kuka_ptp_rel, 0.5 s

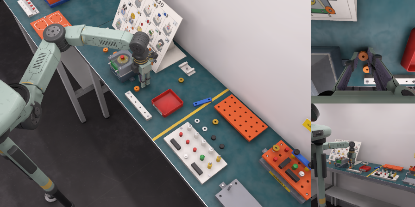R joints -27 98 85 97 81 94 -53, 710 -196 24, -1 0 -100, -31 -95 0, 24. Torso joints 569. Base. Camera 44 -779 1144, 44 34 -83, 58 -81 -3

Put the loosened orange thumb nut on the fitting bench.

PTP_REL {A1 -0.07, A2 -0.22, A3 0.30, A4 0.24, A5 0.35, A6 -0.39, A7 -0.03}
GRIP(37.9)
